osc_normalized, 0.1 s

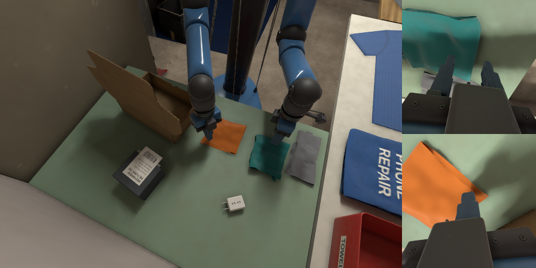R 629 122 41, 13 18 -98, 82 -58 0, 0. L 530 347 59, 6 0 -100, -100 -4 -6, 46. Base. Camera 944 262 702, -41 -23 -88, -44 90 -2

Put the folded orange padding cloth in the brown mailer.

[-0.035, 0.023, 0.041, -0.007, 0.003, 0.091, 1.00, 0.000, 0.000, 0.000, 0.000, 0.000, 0.000, 0.01, 0.000, 0.000, 0.000]
